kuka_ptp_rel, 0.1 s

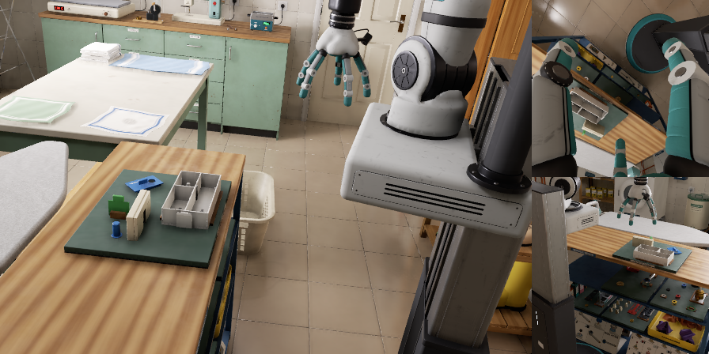R joints 50 -6 138 0 48 -140, 271 -252 1261, 0 0 -100, 0 100 0, 158, tips 0 -90 147, 85 -28 147, 53 73 147, -53 73 147, -85 -28 147. Torso joints 930. Camera 105 901 1582, 23 -86 -45, -95 -30 9

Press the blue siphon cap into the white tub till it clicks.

PTP_REL {A1 -0.08, A2 0.03, A3 0.02, A4 0.00, A5 -0.04, A6 0.07}
